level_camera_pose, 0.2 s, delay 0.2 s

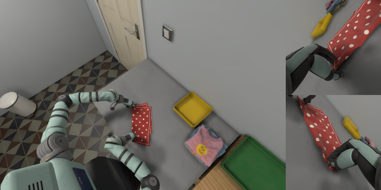R -176 960 183, 6 100 4, 85 -8 52, 0, tips 11 37 103, 17 43 105, 2 43 104. L -196 962 418, 9 100 0, -99 9 4, 34, tips 12 -16 104, 18 -63 105, 3 -63 105. Base. Camera 983, -10 88 47, 99 11 0
R456740296506600504585492552000t500500500i500500500m500500500 L451740354509600500401509504034t500500500i500500500m500500500 B500500500

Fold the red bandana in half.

Rt505522488i499483491m501493497 L450740354509600499401509504034
